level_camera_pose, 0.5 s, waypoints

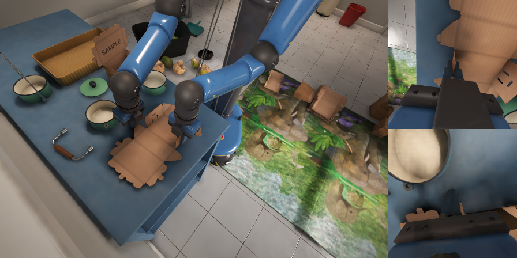R -182 578 371, -14 99 9, 58 0 81, 0. L 12 564 308, -4 100 -4, -81 -1 58, 5. Base. Camera 593, 9 85 53, 99 -10 0
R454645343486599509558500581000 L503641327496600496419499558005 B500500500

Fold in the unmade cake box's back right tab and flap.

R456644342487599509558500581000 L503641327496600496419499558000
